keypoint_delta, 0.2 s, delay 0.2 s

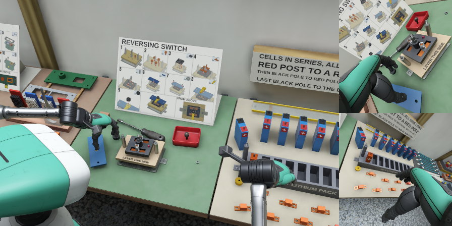R 218 857 585, 0 100 0, 68 0 73, 96, tips 15 -12 123, 21 106 124, 4 106 125, -13 107 122, -28 104 102. L -279 986 905, -2 100 -2, -64 -3 -77, 69, tips 15 -4 125, 24 -89 126, 6 -89 125, -10 -40 66, -22 -39 60. Base. Camera 1926, -4 69 72, 100 5 0

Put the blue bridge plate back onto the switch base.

R500500500500501500500501500 L462521509484502545527497462t500495500i499503500m500503500r500500497l501500497 B500500500
